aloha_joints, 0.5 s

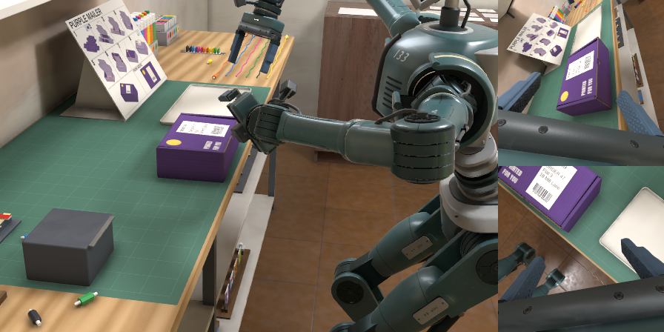R joints 133 53 -120 107 -63 64 -5, 474 -188 191, 26 33 -91, 78 -62 0, 110. L joints 126 79 -133 125 -23 21 -128, 433 163 164, 42 -85 -31, -60 0 -80, 110. Torso joints 291. Base. Camera 235 1382 615, 13 -90 -41, -99 -16 3
[2.200, 1.375, -2.323, 2.182, -0.405, 0.371, -2.237, 1.00, 2.321, 0.922, -2.091, 1.871, -1.098, 1.116, -0.083, 1.00, 0.291, 0.000, 0.000, 0.000]

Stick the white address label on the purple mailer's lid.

[2.201, 1.374, -2.325, 2.182, -0.407, 0.370, -2.236, 1.00, 2.323, 0.928, -2.090, 1.865, -1.090, 1.130, -0.084, 1.00, 0.291, 0.000, 0.000, 0.000]
